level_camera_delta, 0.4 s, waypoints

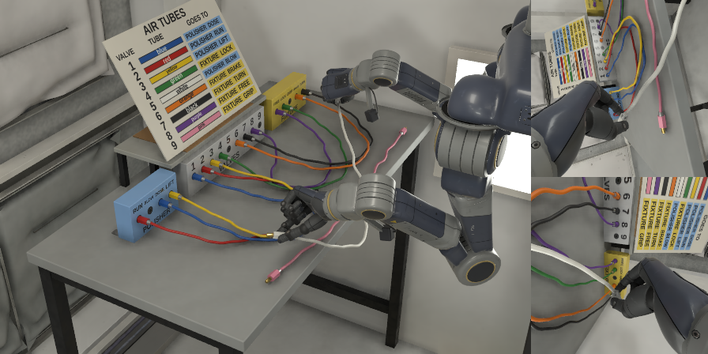R 176 797 1698, 13 66 74, -99 5 12, 1, tips 15 36 124, 16 59 126, 7 45 63, -10 43 56, -22 42 51. L 24 837 1170, -76 65 -9, 12 0 -99, 1, tips 14 -35 125, 16 -58 126, 6 -45 62, -11 -43 56, -22 -42 51. Base. Camera 933, -1 52 86, 100 1 0

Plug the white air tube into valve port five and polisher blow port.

R458482493500485501499t501514496i502485495m500500501r500500500l500500500 L442460530500509499499t503479492i504521491m500500500r500500500l500500500 B500500500
